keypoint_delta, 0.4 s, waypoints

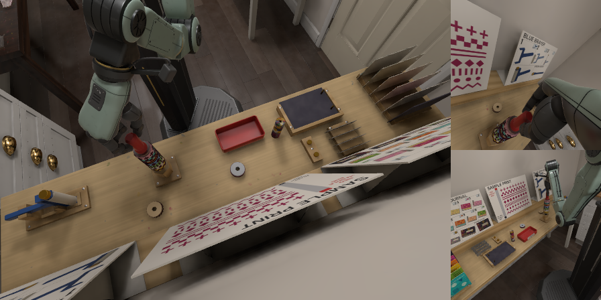R -236 467 208, 0 100 -1, -61 0 -80, 9, tips 12 36 148, 21 74 150, 8 54 76, -13 51 67. Base. Camera 740, -4 93 36, 100 4 0

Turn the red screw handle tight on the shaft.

R499499501494500494505500508t514524493i503479493m500499501r500499500 B500500500
